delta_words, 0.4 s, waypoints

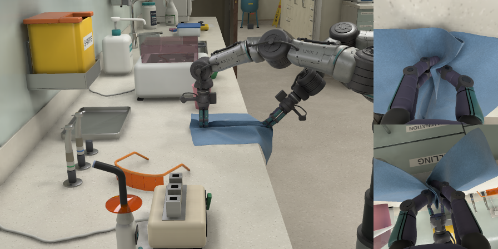R 227 457 1292, -72 69 -7, -1 -11 -99, 0, tips 0 -2 95, 8 -1 98, -8 0 98. L 40 464 1306, 0 100 0, 2 0 100, 0, tips 0 4 95, 8 -1 96, -8 0 96. Camera 474, -1 33 94, 100 2 0

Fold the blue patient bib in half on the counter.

R left 13 up 30 away 13 tipaway 4 ccw 2 tipleft 1t500528473i500473477m500473477 L left 13 up 28 away 2 tipaway 6 ccw 3 tipleft 3t500472473i500525480m500524481
